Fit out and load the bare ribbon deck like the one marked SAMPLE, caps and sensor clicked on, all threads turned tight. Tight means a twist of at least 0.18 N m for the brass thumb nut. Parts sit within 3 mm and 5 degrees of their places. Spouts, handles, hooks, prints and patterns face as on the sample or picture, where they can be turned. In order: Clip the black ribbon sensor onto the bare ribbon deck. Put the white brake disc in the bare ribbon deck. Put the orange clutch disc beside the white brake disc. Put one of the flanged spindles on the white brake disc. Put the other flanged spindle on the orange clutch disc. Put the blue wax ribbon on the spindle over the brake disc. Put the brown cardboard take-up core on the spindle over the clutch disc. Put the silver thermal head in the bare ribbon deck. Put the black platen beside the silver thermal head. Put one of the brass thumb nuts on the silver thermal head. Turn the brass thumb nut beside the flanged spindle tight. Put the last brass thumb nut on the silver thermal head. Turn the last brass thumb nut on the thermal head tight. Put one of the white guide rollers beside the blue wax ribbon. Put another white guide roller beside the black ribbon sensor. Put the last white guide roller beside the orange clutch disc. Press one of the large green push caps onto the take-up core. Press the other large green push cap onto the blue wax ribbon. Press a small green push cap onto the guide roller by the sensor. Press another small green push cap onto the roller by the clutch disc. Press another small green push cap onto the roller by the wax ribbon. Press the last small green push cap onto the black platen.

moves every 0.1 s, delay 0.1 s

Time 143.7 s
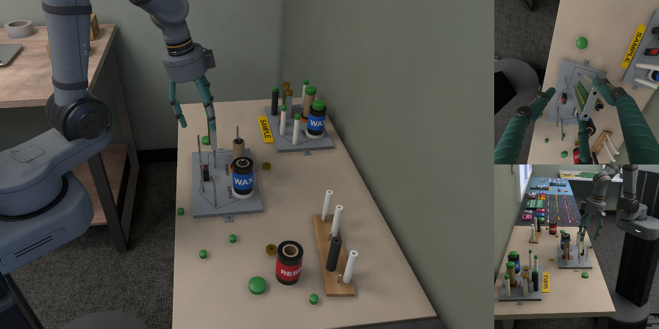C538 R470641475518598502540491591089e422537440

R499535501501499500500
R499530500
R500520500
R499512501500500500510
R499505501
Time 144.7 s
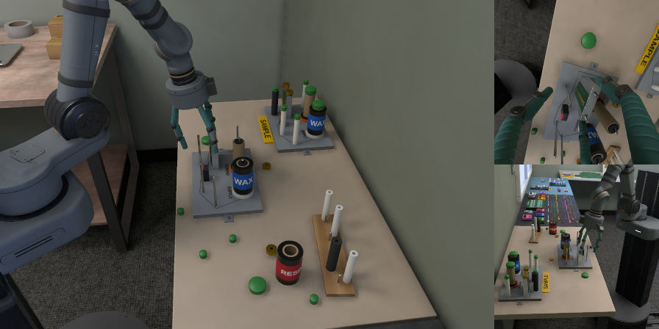C538 R470657475518598503539490592099e429540447

R500492500
R500482500
R502469498500501501500
R505462494500503502460
R514468483500505502460
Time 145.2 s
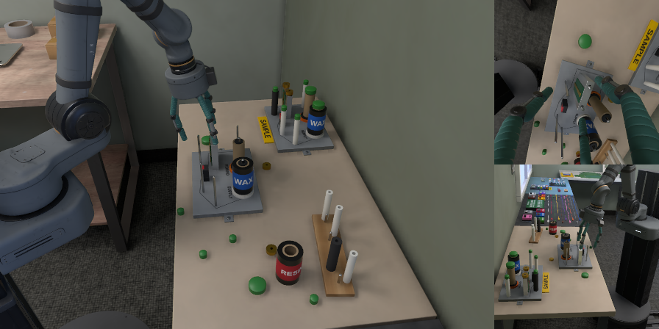C538 R471645474517599503541490591098e424537440

R524481471500506502460
R532492463500506503460
R534498459500506503460
R535500458500506502460
R534500459500507502468
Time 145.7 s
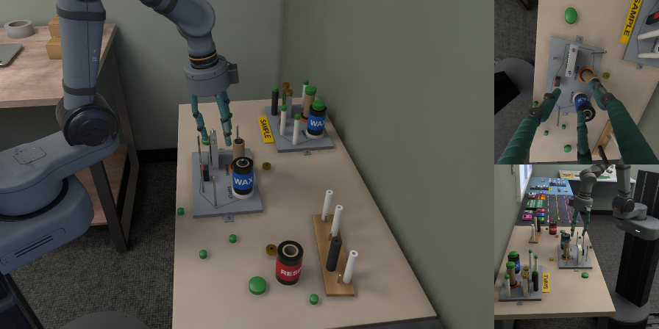C538 R486640455513599502551492586058e432537430

R535500459500507502500
R535501458500506502500
R535500458500506502500
R534500459500506502500
R534500459500506501500
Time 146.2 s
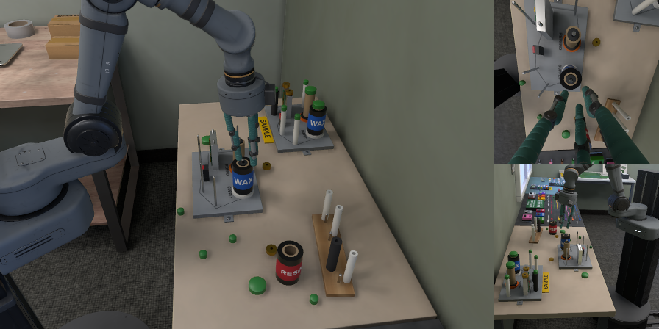C538 R505640433508600501561494579035e448539420

R534500459500506501500
R535500458500506502500
R535500458500507502500
R535500459500507501500
R534500459500506501500
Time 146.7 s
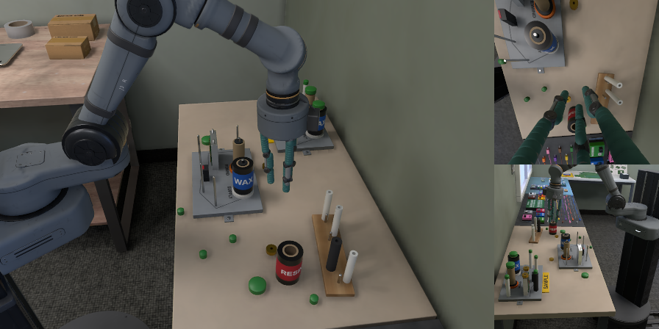C538 R523640411504600501570496571035e465546409

R534500459499506502500
R535500458499506502500
R535501459500506501500
R534502460500506500500
R527507468499505500500
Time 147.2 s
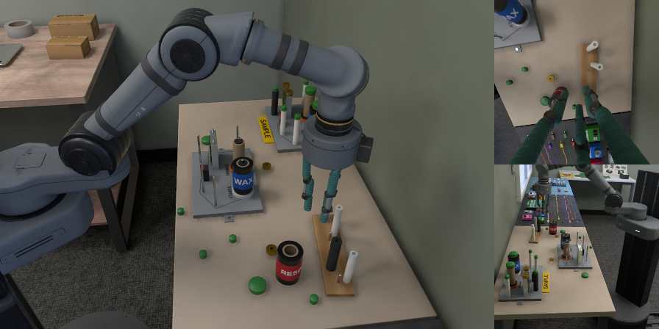C538 R541640389500600501578499563035e483560394

R520513478499504500500
R511517490500503500500
R504517497
R501511500
hold
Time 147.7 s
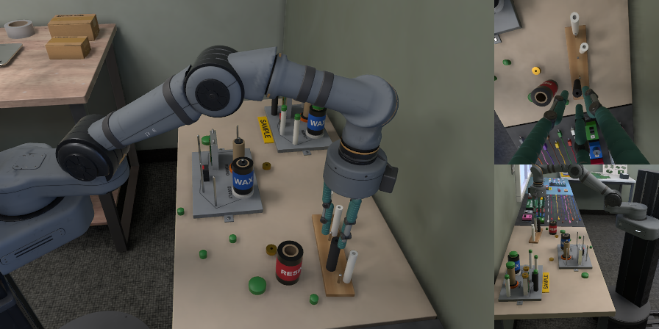C538 R546648383499600501580500559035e489568390

hold
hold
hold
R501506500
R501512500
R501517500
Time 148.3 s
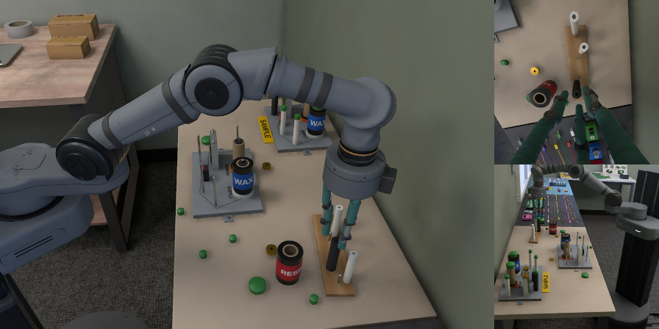C538 R546649383499600501580500559035e489569390

R501517500499500499492
R500516500
R500512501
R500507500
hold
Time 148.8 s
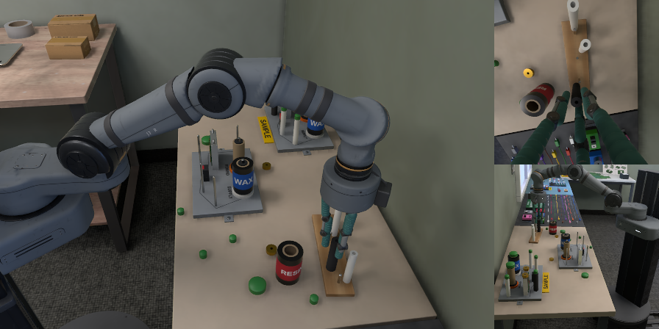C538 R547657383500600500580500559027e490570391

hold
R500500500500500500487
hold
hold
hold
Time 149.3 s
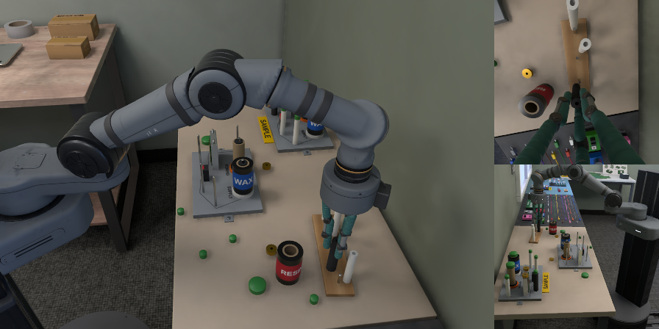C538 R547658383500600500580500559021e490570391

hold
hold
R500500500500500500490
hold
hold
hold
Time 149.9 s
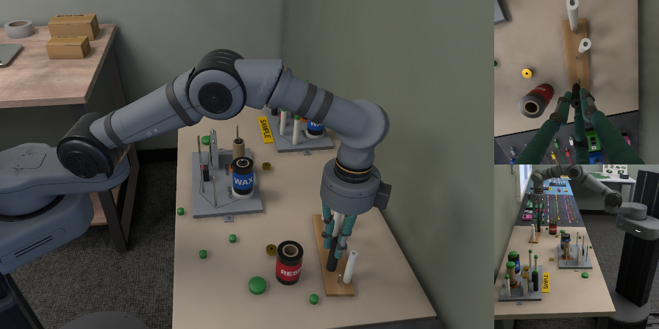C538 R547658383500600500580500559020e490570391

hold
R500492500
R500481500500499500500
R498465502500497500500
R494454505500495500500
R488451513501494501500
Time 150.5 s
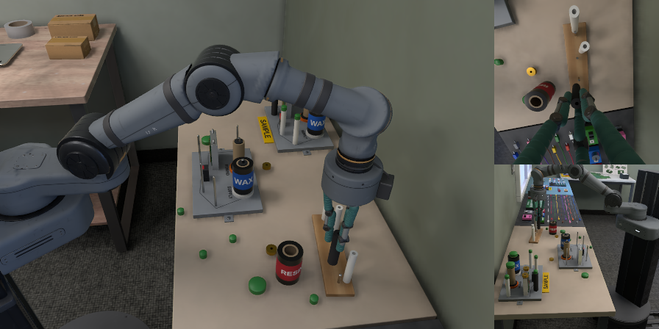C538 R546644384501600500578499563020e487565391

R481454520500494501500
R474464529500493501500
R468474536500493501500
R464485540500493501500
R462493542500494501500
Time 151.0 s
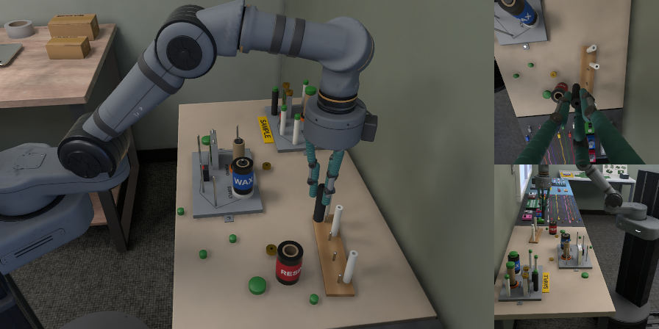C538 R534627397501600500570499571020e473550401

R462497543500495502500
R462497542500495502500
R463498541500494501500
R463498541500494501500
R462497542500495501500
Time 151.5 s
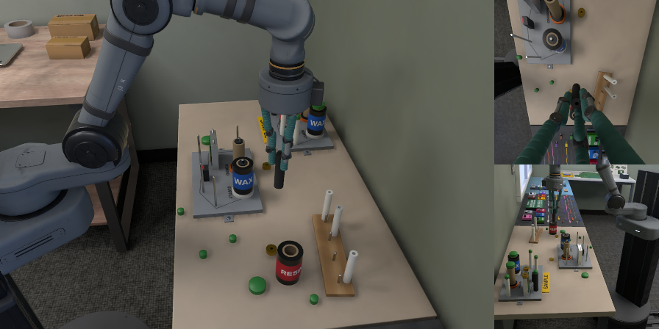C538 R514626420500600500563500578020e455541413

R463497542500495501500
R463498542500494501500
R463498542501494501500
R463498542501494501500
R463498541500494501500
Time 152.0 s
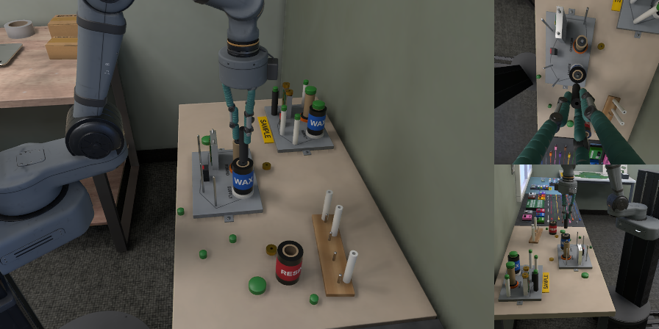C538 R494625442500600500554500584020e440537423

R463498541500495500500
R463497542500495500500
R463497542500494501500
R464498541501494501500
R470502535501495501500
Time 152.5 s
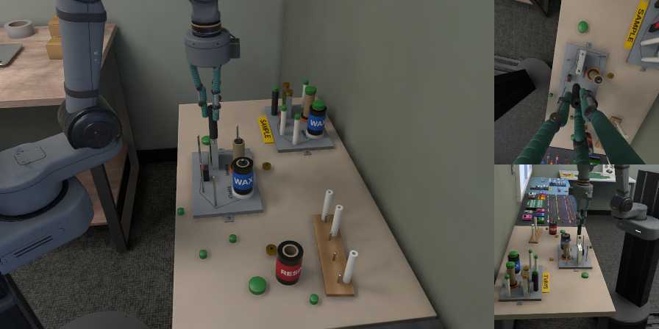C538 R474623464500600499545501589020e428536431

R476507527501496500500
R486514516500497500500
R494517506500498500500
R500513501
R501506500
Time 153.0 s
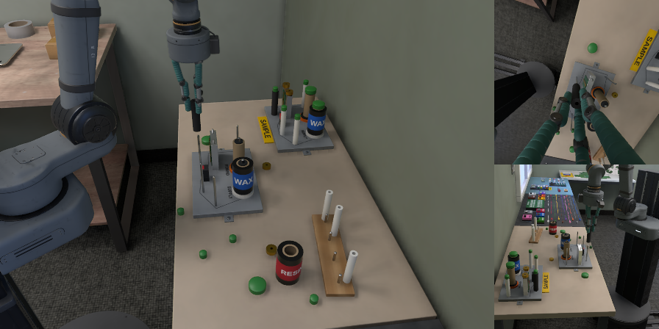C538 R466629474500600499540501592020e426537436

hold
hold
hold
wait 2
R500501500
R501503500501500500500
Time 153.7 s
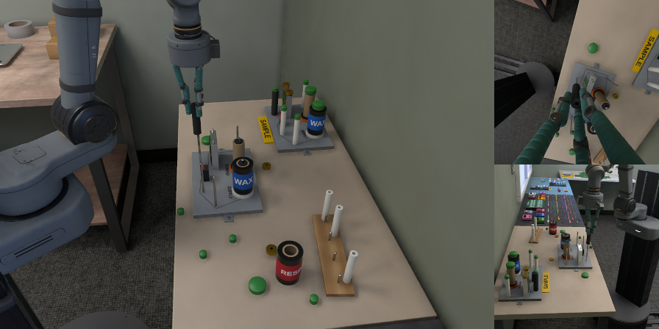C538 R466630474500600500540500592020e427537436

R501505501
R501506501
R500506500
R500505500
R500504500
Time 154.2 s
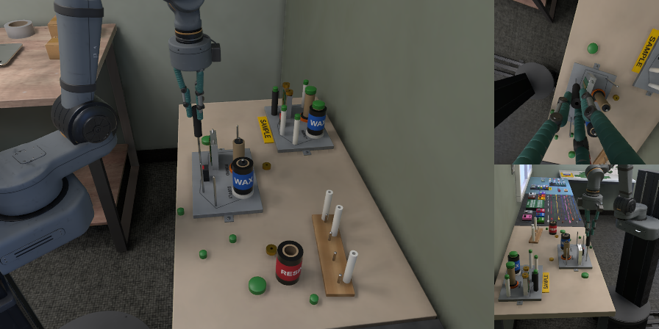C538 R466633475500600501540500592020e427537437

hold
hold
hold
R500507500
R500517500500500499500
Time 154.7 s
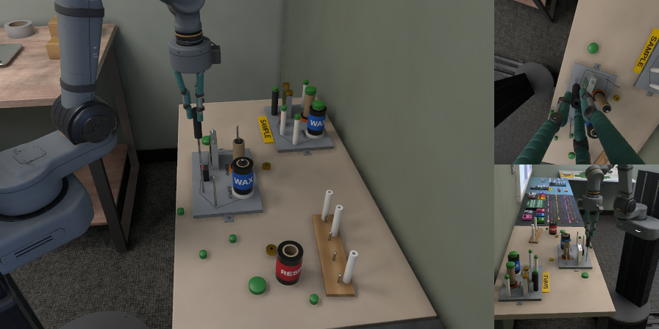C538 R466635474500600501540500592020e428537437

R500530500
R500538501
R500540501
R500535500
R500524500
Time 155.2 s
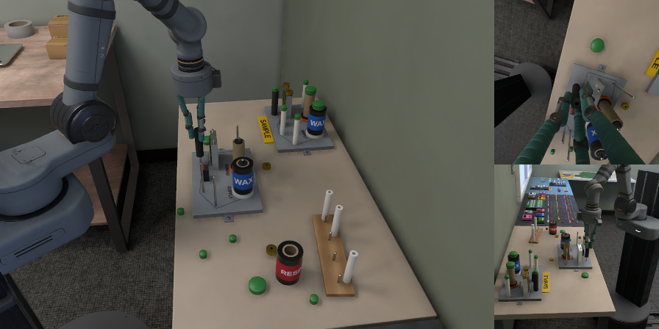C538 R466655474501600500540499592020e434540444

R500514501500500500510
R501506500
R500502500
hold
hold
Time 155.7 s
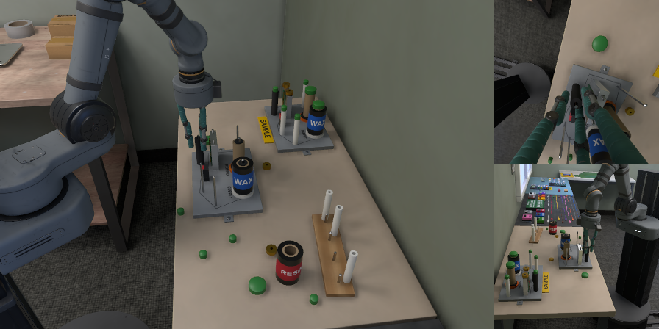C538 R466657475501600501540499592030e436541446

hold
R500492500
R500483500
R501471499500498499500
R502465496500497500500
R508472488499494500500
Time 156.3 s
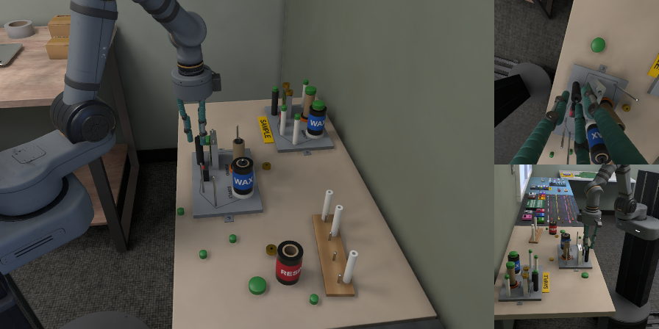C538 R466648474501600501538499592030e431538441

R515485477499491500508
R522494465499488501500
R526498458500487501500
R527500455500486500500
R527500455499486500500
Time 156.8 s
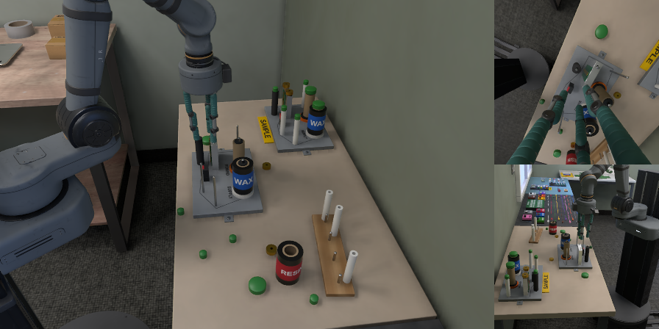C538 R476642458501600501520499598038e435537429

R527500456499486500500
R528500456499486500500
R528499456499486500500
R528499456499486500500
R527500456499486500500
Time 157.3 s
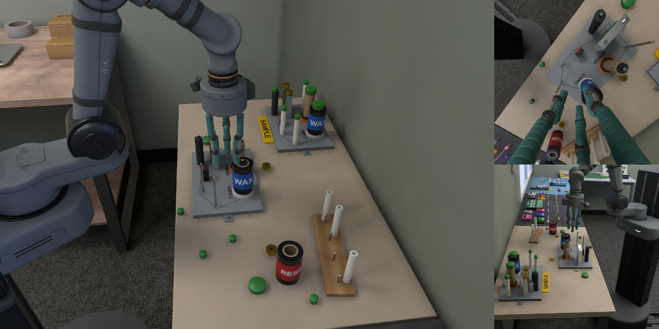C538 R491642435500600501494499600038e444538416

R527500456499486499500
R528501456500486499500
R528502456500485500500
R527509457499485500500
R525517460499484499500
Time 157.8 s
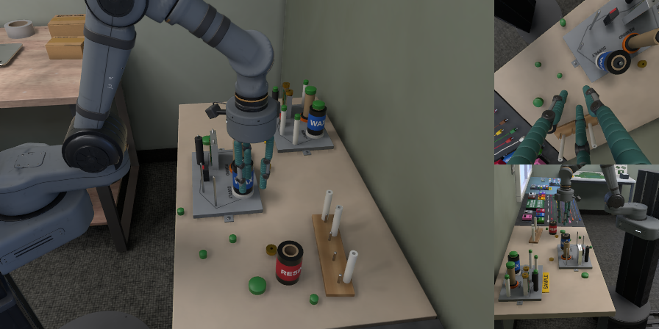C538 R505642411500600501468499595038e456541404

R521528467499484499500
R517537473499485500500
R512543483500487500500
R507545491500489499500
R502536497499493499500
